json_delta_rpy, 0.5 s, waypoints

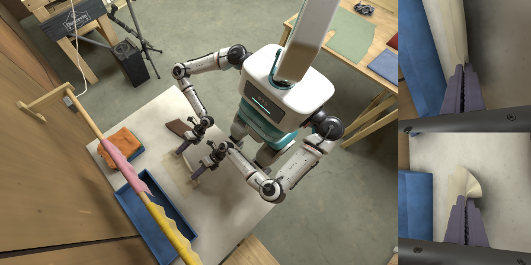R 493 -191 43, 77 -8 -64, -63 7 -77, 2. L 512 -22 43, 77 -8 -63, -63 7 -77, 2. Base. Camera 611 214 1152, -24 -35 -91, -78 62 -4

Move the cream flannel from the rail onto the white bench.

{"right": {"position": {"x": -16.4, "y": 1.9, "z": -8.1}, "rotation": {"roll": -0.3, "pitch": -1.2, "yaw": -0.4}, "grip": 0.00}, "left": {"position": {"x": -17.4, "y": 2.2, "z": -8.7}, "rotation": {"roll": -0.3, "pitch": -0.9, "yaw": 0.0}, "grip": 0.00}}
